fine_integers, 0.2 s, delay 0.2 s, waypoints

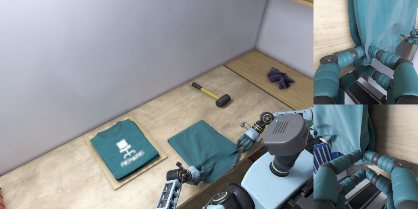R 305 -158 917, -1 73 -68, -3 -68 -73, 0, tips 19 -11 129, 19 4 127, -19 5 128, -19 -5 128. L 313 124 922, 0 -73 -68, 4 -68 73, 0, tips 18 9 129, 19 -6 128, -19 -5 128, -19 5 128. Base. Camera -96 610 2049, 61 -37 -71, -56 -83 -5
30476,-15821,91731,-23223,347,251,0,1885,-1075,12943,1857,447,12735,-1857,489,12769,-1857,-527,12778,31271,12391,92242,23201,436,-216,0,1841,920,12908,1857,-587,12809,-1857,-511,12781,-1857,523,12763,0,0,0

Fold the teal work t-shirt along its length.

30530,-16098,91931,-23225,345,248,450,1876,-1413,13022,1857,1244,12975,-1857,1231,12960,-1857,-1228,12978,31217,12669,92442,23242,606,-263,453,1837,1368,12999,1857,-1241,12999,-1857,-1264,12993,-1857,1277,12962,24,1,-1
